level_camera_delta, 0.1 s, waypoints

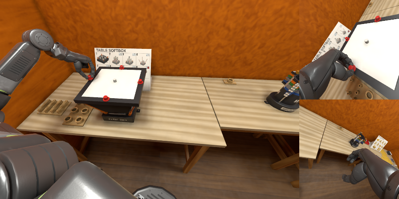R 480 253 109, 0 100 0, 51 0 86, 50, tips 15 14 125, 24 79 125, 6 79 125, -10 40 66, -21 39 60. L -318 333 510, 0 100 0, -64 0 -77, 9, tips 15 -34 124, 24 -58 125, 6 -57 125, -10 -43 56, -22 -42 51. Base. Head 30 43. Camera 1395, -1 71 71, 100 2 0

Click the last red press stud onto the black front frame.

R501500500500499500501t500500500i500500500m500500500r500500500l500500500 L500513500501500500491t502486495i499510497m500504498r500500500l500500500 B500501500 E496501
